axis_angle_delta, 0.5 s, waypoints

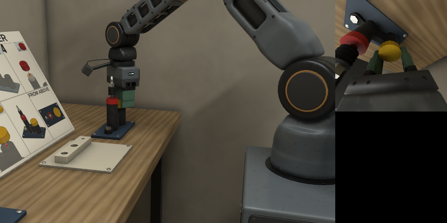R 535 -237 74, 0 0 -100, 75 -67 0, 45. Camera 186 741 318, 21 -94 -25, -97 -22 3

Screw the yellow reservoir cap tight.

position: -0.1 0.1 0.0; rotation: 0.01 0.07 -1.00 4.0; gripper: 5.6
